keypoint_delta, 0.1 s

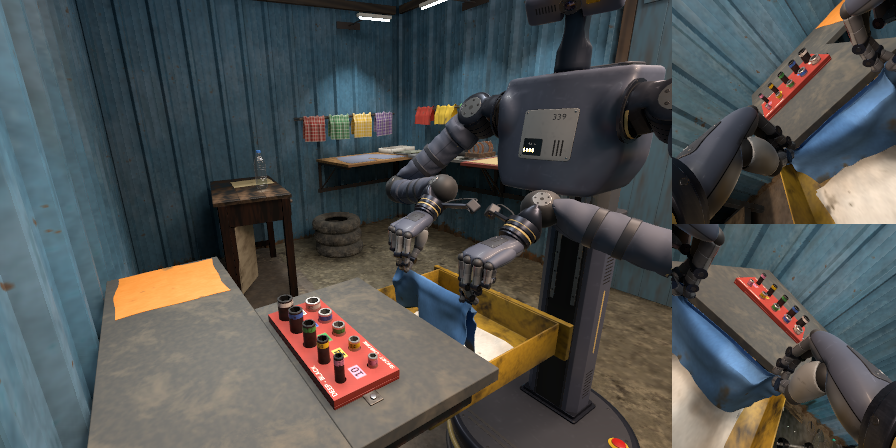R 145 350 778, -24 96 -14, -73 -27 -62, 0, tips 17 33 123, 23 48 124, 7 44 124, -10 43 56, -22 41 51. L 238 352 618, -24 96 -13, 91 27 31, 0, tips 16 -40 123, 23 -50 126, 5 -38 120, -10 -43 56, -22 -42 51. Base. Camera 1207, -2 29 96, 100 5 0

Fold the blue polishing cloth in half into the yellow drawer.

R502499500500501501500501501t500517494i498494497m498493496r500500500l500500500 L501499501503501501503501501t501484494i496513495m500501499r500500500l501501501 B500500500
